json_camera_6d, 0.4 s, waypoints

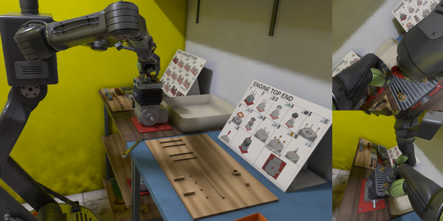R -104 -141 1271, -8 86 51, 10 -50 86, 1, tips 15 35 124, 16 58 126, 6 44 72, -10 40 64, -21 39 58. L -65 -168 1357, 2 95 31, -99 8 -15, 2, tips 16 -36 125, 15 -61 126, 6 -44 74, -10 -40 66, -22 -39 60. Base. Camera 559, 4 -94 -35
{"right": {"position": [-0.104, -0.141, 1.271], "rotation": [-0.992, -0.115, 0.047, 0.099, -0.501, 0.860], "gripper": 0.001, "thumb": [0.015, 0.035, 0.124], "index": [0.016, 0.058, 0.126], "middle": [0.006, 0.044, 0.072], "ring": [-0.010, 0.040, 0.064], "little": [-0.021, 0.039, 0.058]}, "left": {"position": [-0.065, -0.168, 1.357], "rotation": [0.170, 0.303, -0.938, -0.985, 0.076, -0.154], "gripper": 0.002, "thumb": [0.016, -0.036, 0.125], "index": [0.015, -0.061, 0.126], "middle": [0.006, -0.044, 0.074], "ring": [-0.010, -0.040, 0.066], "little": [-0.022, -0.039, 0.060]}, "base": [0.000, 0.000, 0.000]}

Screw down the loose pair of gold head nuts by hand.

{"right": {"position": [-0.105, -0.141, 1.271], "rotation": [-0.921, -0.221, 0.320, 0.387, -0.434, 0.814], "gripper": 0.000, "thumb": [0.016, 0.048, 0.120], "index": [0.018, 0.044, 0.121], "middle": [0.006, 0.044, 0.068], "ring": [-0.010, 0.040, 0.060], "little": [-0.021, 0.040, 0.055]}, "left": {"position": [-0.063, -0.168, 1.359], "rotation": [-0.132, 0.287, -0.949, -0.991, -0.022, 0.131], "gripper": 0.000, "thumb": [0.016, -0.049, 0.120], "index": [0.018, -0.046, 0.122], "middle": [0.006, -0.044, 0.070], "ring": [-0.010, -0.040, 0.062], "little": [-0.021, -0.040, 0.057]}, "base": [0.000, 0.000, 0.000]}
